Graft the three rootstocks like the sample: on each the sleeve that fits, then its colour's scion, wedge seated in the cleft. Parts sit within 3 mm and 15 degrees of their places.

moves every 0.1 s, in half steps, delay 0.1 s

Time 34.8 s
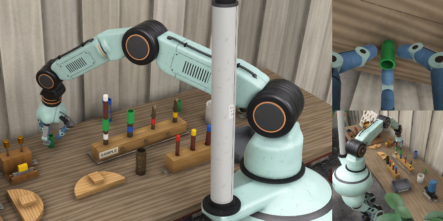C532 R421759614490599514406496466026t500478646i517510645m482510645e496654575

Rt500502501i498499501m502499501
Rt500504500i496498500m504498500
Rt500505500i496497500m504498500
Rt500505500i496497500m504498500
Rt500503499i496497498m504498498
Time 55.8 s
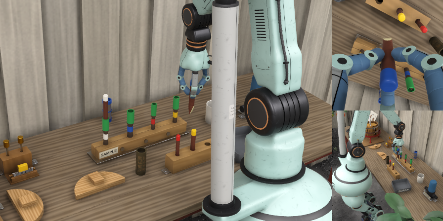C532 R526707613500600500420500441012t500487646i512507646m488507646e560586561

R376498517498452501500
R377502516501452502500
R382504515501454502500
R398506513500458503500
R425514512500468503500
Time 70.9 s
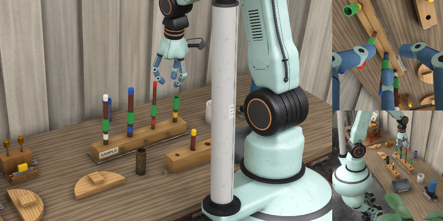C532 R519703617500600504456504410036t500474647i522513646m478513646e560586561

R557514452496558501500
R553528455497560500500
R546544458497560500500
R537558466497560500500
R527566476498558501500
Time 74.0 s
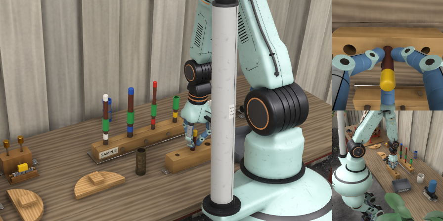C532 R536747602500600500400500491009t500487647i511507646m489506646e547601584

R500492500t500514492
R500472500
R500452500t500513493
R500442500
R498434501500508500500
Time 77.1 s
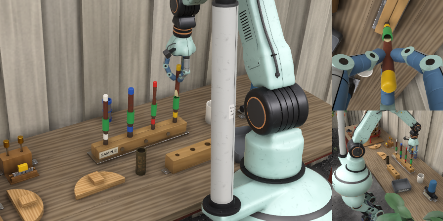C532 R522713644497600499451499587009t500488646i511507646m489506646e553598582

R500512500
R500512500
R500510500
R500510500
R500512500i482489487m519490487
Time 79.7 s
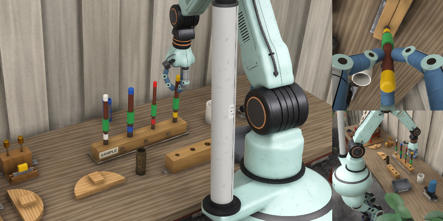C532 R522722644497600500451499587013t500486646i513508646m488508646e551601587

hold
Rm498501500
Rt500498500i501501500m498501500
R500494500t500492500i507504500m492504500
R500474500t500480500i517510500m482510500
R500454500t500472500i526515500m474515500
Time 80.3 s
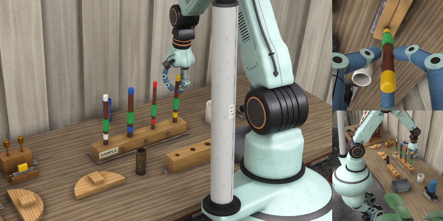C532 R522721644497600499451499587027t500478646i518511646m482511646e552600585

R500444500t500466500i532518500m468518500
R502438499t500461500i534519500m466519500
R503436495t500465500i529516500m472516500
R512436483499500498500t500480500i519511500m481511500
R531440455t500492500i511507499m489507499
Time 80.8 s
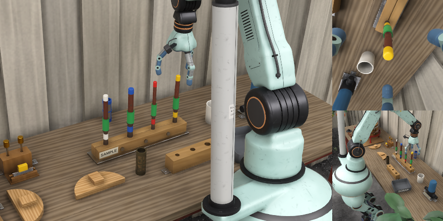C532 R523705643497600500451499587133t500423647i563536648m437536648e556593577

R549450430500500497500t500495499i505503499m495503499
R558466418
R553482425499500496500t500498499
R538490444t500501500
R524496466
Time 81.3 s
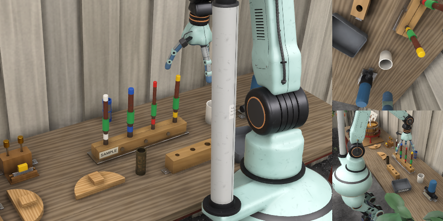C532 R536695624500600500451499587142t500417646i571541647m429541647e566584557

R512500483
hold
R500500500
hold
hold
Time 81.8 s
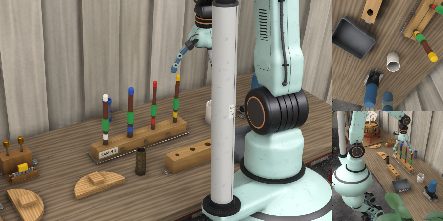C532 R538694621500600500451500587142t500418647i571541646m429541647e567584555

hold
hold
hold
hold
hold
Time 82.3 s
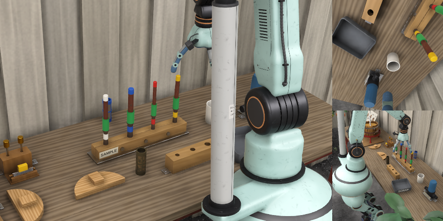C532 R538694621500600500451500587142t500418647i571541646m429541647e567584555

hold
hold
hold
hold
hold
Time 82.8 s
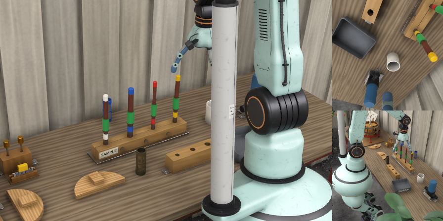C532 R538694621500600500451500587142t500418647i571541646m429541647e567584555

done
